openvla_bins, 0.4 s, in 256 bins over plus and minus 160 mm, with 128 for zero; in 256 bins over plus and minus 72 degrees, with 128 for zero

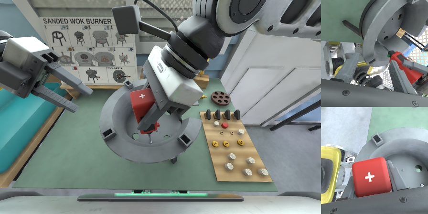R -41 16 227, -55 65 52, -32 -74 59, 42. L -198 -18 259, 65 58 49, 76 -55 -35, 58. Base. Head 0 52. Camera 496, 0 -61 -79

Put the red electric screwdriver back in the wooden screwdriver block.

133 74 97 128 136 139 73 128 128 128 128 128 128 135 128 128 128 128 128
